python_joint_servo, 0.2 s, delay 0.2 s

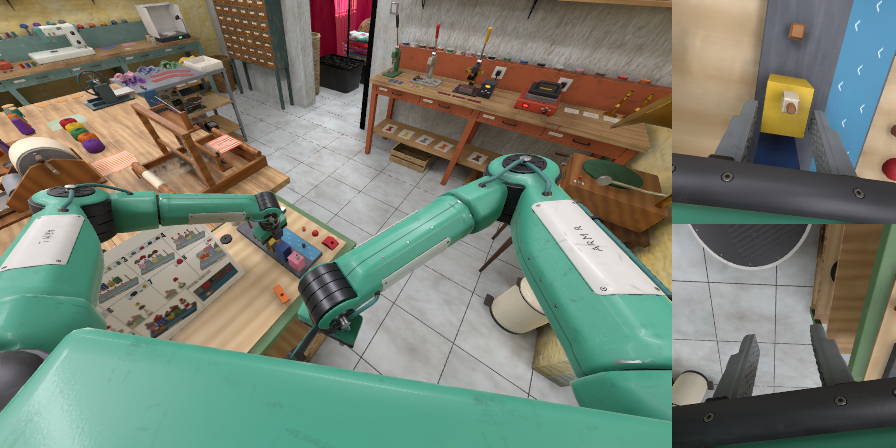R joints 86 4 -104 131 -102 82 -35, 262 40 227, 0 -1 -100, 29 96 -1, 46. L joints 74 47 -104 95 -115 70 117, 583 310 76, 8 16 -98, 87 -49 -1, 46. Torso joints 816. Base. Camera 133 13 753, 64 9 -76, 14 -99 0
right.servo_j([1.504, 0.071, -1.819, 2.284, -1.784, 1.430, -0.606])
right.gripper.move(0.046)
left.servo_j([1.288, 0.824, -1.819, 1.663, -2.002, 1.226, 2.040])
left.gripper.move(0.046)
torso.move(0.816)
base.move(0.000, 0.000, 0.000)

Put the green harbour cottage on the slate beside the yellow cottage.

right.servo_j([1.503, 0.071, -1.820, 2.284, -1.786, 1.429, -0.606])
left.servo_j([1.290, 0.823, -1.826, 1.663, -2.002, 1.220, 2.044])
torso.move(0.818)
